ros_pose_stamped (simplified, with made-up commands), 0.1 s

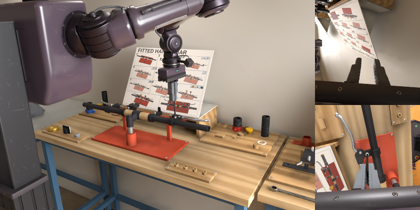R 459 -210 202, 0 0 -100, -99 15 0, 4. L 515 311 251, 61 -79 -8, 79 61 0, 25. Base. Camera -479 -784 545, 78 54 -32, 55 -83 -5
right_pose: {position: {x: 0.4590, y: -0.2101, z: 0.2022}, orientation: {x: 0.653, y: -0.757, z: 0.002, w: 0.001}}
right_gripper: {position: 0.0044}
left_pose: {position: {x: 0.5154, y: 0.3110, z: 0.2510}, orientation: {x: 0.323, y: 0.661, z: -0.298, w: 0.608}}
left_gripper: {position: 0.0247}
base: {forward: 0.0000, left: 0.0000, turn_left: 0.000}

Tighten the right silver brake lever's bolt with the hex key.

right_pose: {position: {x: 0.4599, y: -0.2108, z: 0.2018}, orientation: {x: 0.606, y: -0.795, z: -0.001, w: -0.002}}
right_gripper: {position: 0.0003}
left_pose: {position: {x: 0.5156, y: 0.3113, z: 0.2508}, orientation: {x: 0.323, y: 0.662, z: -0.298, w: 0.608}}
base: {forward: 0.0001, left: 0.0000, turn_left: 0.000}
